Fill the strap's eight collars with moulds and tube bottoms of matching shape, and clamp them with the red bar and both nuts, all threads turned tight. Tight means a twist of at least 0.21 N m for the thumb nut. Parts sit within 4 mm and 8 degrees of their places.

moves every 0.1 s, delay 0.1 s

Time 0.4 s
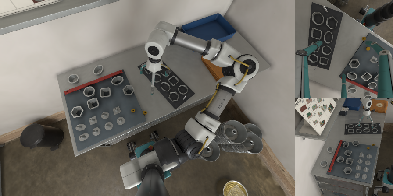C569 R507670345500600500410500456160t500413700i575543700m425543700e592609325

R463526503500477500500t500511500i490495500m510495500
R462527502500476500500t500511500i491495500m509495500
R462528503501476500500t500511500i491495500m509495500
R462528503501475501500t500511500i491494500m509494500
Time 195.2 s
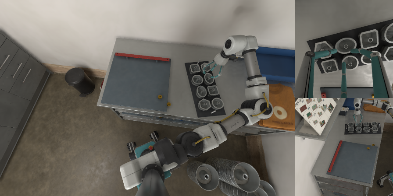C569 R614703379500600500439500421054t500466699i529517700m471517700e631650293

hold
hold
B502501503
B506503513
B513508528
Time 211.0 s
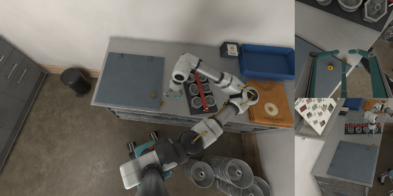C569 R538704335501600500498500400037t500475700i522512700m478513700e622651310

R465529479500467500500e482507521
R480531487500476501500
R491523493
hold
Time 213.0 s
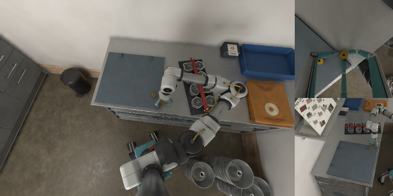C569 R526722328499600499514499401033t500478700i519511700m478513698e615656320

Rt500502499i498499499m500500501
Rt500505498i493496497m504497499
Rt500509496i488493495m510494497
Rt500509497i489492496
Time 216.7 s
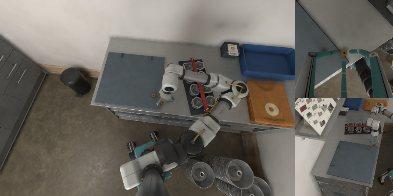C569 R527714327499600503530503405043t500472699i524514699m475514700e614654319

R503505496508454505500
R503505497507454506500
R503505498507454507500
R503506499506454508500
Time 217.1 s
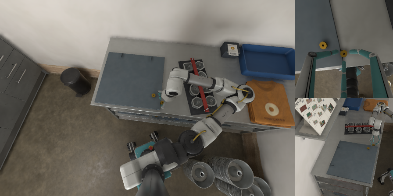C569 R527716327491599509570513430043t500472699i524514700m475514700e621654312

R503505499505454509500
R502507500503459508500
R500509500502468507500
R498512500501479505500
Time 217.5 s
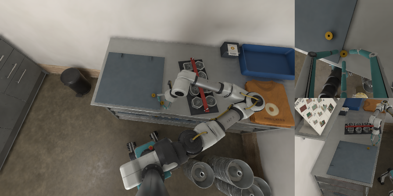C569 R527718327478597507593523471043t500472699i524514700m475514700e628652300

R497514499
R497512499t500505500i495497500m505497500
Rt500511500i491494500m510494500
Rt500507500i495496500m506497500
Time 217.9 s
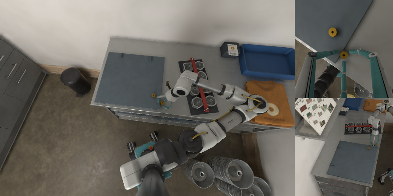C569 R526722327473596503596527488041t500473699i523514700m476514700e630652298

Rt500505499i494496498m507496498
Rt500507497i490494496m510494496
Rt500510496i487492495m513492495
Ri488493496
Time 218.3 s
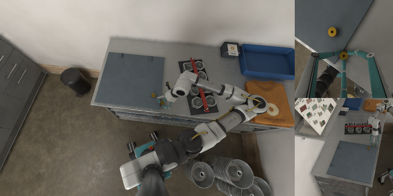C569 R526723327473596503596527488025t500481699i516509699m484510699e630652298

hold
hold
R501486499t500508498
R503472498501499499500i489492496
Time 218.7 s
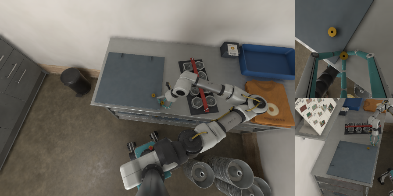C569 R526723327473596503596527488024t500482698i515510699m484509699e630652298

R504458499501492498500
R505451500500483497500
R512451502500475496500
R523454504500470495500
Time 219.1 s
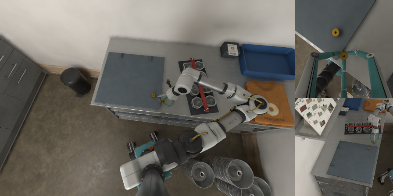C569 R528713327474597502597526494024t500481698i515509699m484509699e629651298

R541465507501465495500
R556477508501461494500
R567488507502458494500e519494461
R572495503503457494500e519495455
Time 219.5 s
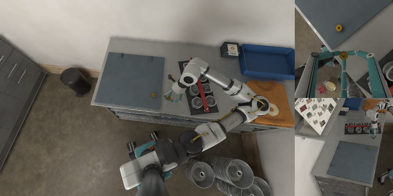C569 R538702329480598495594520528024t500481698i515509699m484509699e631650296

R574497497504456494500
R574498490504456494500
R572499481505456494500m511492496
R570499474505455495500e516499428
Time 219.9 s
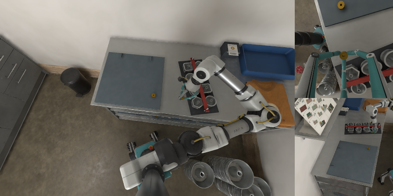C569 R561701329490599491572514568024t500481698i515509699m484509699e637648281

R569499469506455496500e512494418
R569498467506456497500e506492413
R566498467506458497500
R561499469506461498500
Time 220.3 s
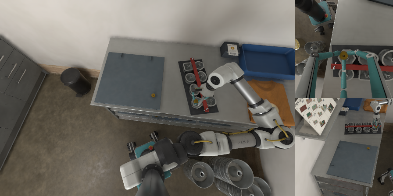C569 R584701322497600495534506594024t500481698i515509699m484509699e640647258

R548505475504469498500
R534510482503478499500
R519510490
hold
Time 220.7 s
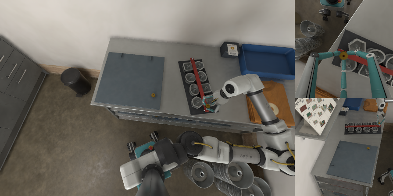C568 R601702314500600500499500600024t500481698i515509699m484509699e639647236

hold
Ri490492497m511492496
R499499499
hold
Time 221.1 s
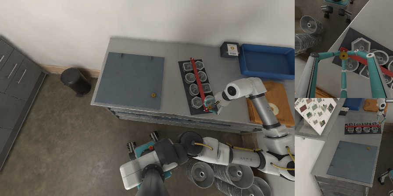C569 R603704313500600500494500600024t500481698i515509699m484509699e639647233

hold
R499503500
R499507501
R499510501
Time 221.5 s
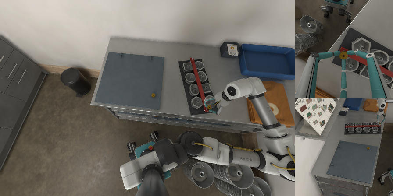C569 R603705313500600500494500600024t500481699i515509699m484509699e639647233

R499509500
R499506499
hold
Ri490491496m511492496
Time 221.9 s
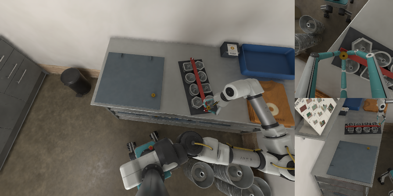C569 R603708313500600500494500600024t500481698i515509699m484509699e639647233

hold
hold
R499502499
R499504499
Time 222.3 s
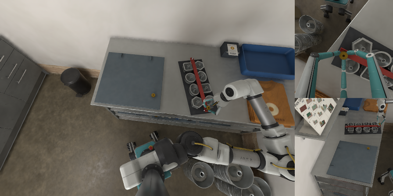C569 R603708313500600500494500600024t500481699i516508699m484509699e638647232

R499506499
R499506499500503500500
R499505499500523500500e500502499
R499502499500545500500e500500499
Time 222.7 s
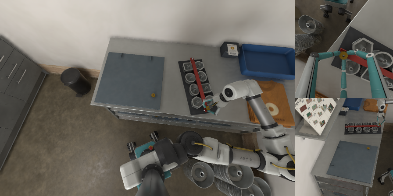C569 R603710313500600500495500600024t500481699i516508699m484509699e638647232

R499500499500564500500
R499500499500572500500i489493495m510491496e500495497
R499500499500576500500
R499500499500577500500e499494498
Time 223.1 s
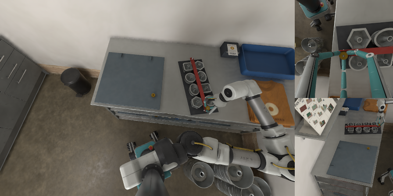C569 R603711314500600500556500583024t500481699i516508698m484509699e638646232

R499499499500578500500
R499499499500578500500e499493498
R498499499500578500500
R498499499500578500500e499493498
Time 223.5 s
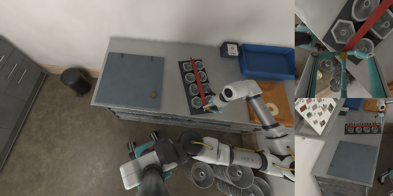C569 R603711313500600500599500515024t500481699i516508698m484509699e638644232

R498500499500578500500
R498499500501578500500e498493499
R498499500501577500500
R498499500500577500500m510490496e499491499
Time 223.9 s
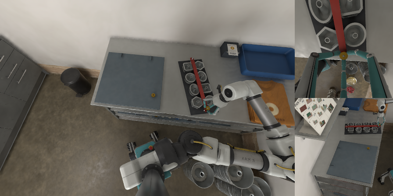C569 R603711313500600500578500437024t500481699i516508698m484509699e637641231

R499500500500577500500
R499500500500578500500e498490501
R499500500500578500500
R499499501500578500500e498489501
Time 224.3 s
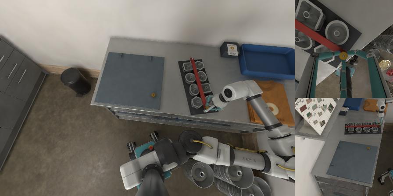C569 R603711313500600500507500400024t500481699i516508698m484508699e637637231

R499499501500578500500e498489501
R499499501500578500500
R499500500500578500500e497487501
R499500500500578500500e497487501
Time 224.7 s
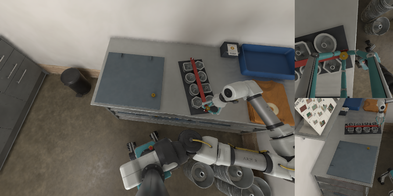C569 R603711313500600500431500427024t500481699i516508698m484508699e636633231

R500500500500578500500
R500499500500578500500e497487502
R500499500500578500500
R500500500500577500500e497487501
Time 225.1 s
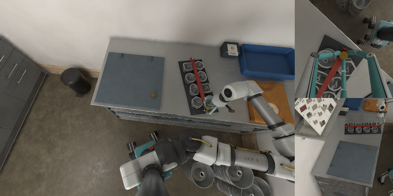C569 R603711314500600500400500502024t500481699i516508698m484508699e635629230

R500500500500577500500
R500500499500574500500e495485503
R500499499500555500500
R499499499500533500500
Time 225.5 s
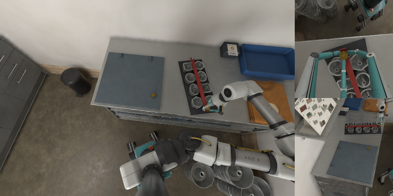C569 R603711314500600500432500573024t500481699i516508698m484508699e634624231

hold
hold
Rt500510497i489494497m509490496
hold
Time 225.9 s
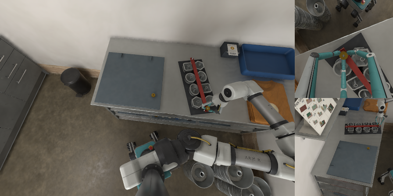C569 R603711314500600500448500585024t500481699i516508698m484508699e633622231

Rt500507498i492495498m507493497
Rt500502499i498498499m503498499
R499500499500496500500t500499500i501500500m500501500
R500500499500477500500t500499500i502500500m499501500
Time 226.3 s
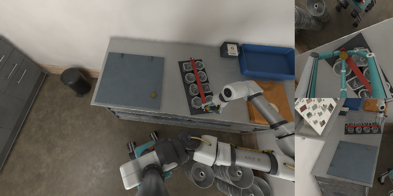C569 R603711314500600500448500585025t500480699i516509699m483508699e633622231

R500499499500454500500t500498500i502500500m499501500e504513500
R500499499500436500500m499500500
R499499499500427500500e506520500
R499499500500424500500
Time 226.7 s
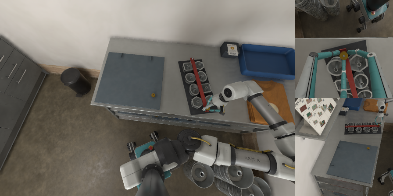C569 R603711314500600500415500553029t500478699i519509699m482509699e634624231

R499499499500423499500t500501500e505519501
R499498500500423499500m499501500
R499498499500423499500e504517502
R499498499500423500500t500499500i500501500m499501500
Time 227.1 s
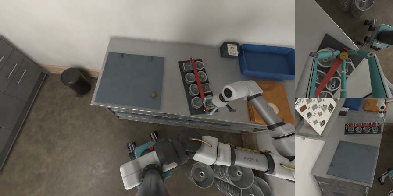C569 R603711314500600500403500474029t500479699i519509699m481510699e636630230

R499499499500423500500i501501500m499501500e504517500
R499499499500422500500
R499499499500422500500e503515501
R499499500500422500500t500499500i501501500m500501500
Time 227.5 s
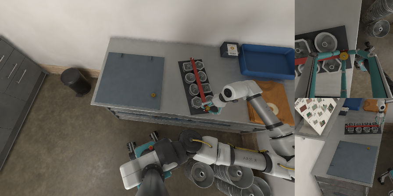C569 R603711314500600500453500412032t500478699i520510699m480511699e636634231

R499499500500423500500t500499501i501501501e503514500
R499498499500423500500t500499501m499501500
R499498499500423500500e503514499
R499498499500422500500
